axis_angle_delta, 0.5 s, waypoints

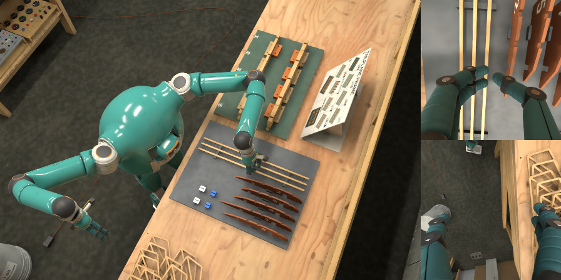R 225 -455 236, 4 2 -100, 98 18 5, 126, tips 0 -75 146, 12 74 147, -12 74 147. L 503 192 99, 22 11 -97, 32 -95 -4, 5, tips 0 11 143, 12 -11 145, -12 -11 145. Base. Camera 880 -369 1681, -35 30 -89, 73 68 -6

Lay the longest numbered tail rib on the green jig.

right position: 0.0 0.0 0.0; rotation: 1.00 -0.07 0.00 0.1
left position: 12.5 -14.0 -0.5; rotation: 0.36 -0.93 0.03 15.3; gripper: 1.5; thumb: 0.0 0.6 0.2; index: 0.0 -0.4 0.2; middle: 0.0 -0.4 0.2
base: 0.0 0.0 0.0
